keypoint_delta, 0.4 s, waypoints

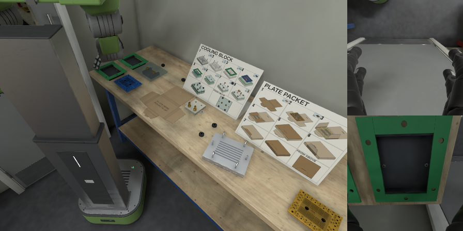R -455 754 1257, 0 100 0, -72 0 -70, 126, tips 19 -99 129, 18 99 131, -18 99 131, -18 -99 131. L -939 767 836, 0 100 0, -73 0 -68, 126, tips 18 74 147, 18 -74 147, -18 -74 147, -18 74 147. Base. Camera 832, 0 71 70, 100 0 0

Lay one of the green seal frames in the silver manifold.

R499549501500499500498500503t500504503i500496503m500496503r500505503 L500500500500500500500500501 B500500500
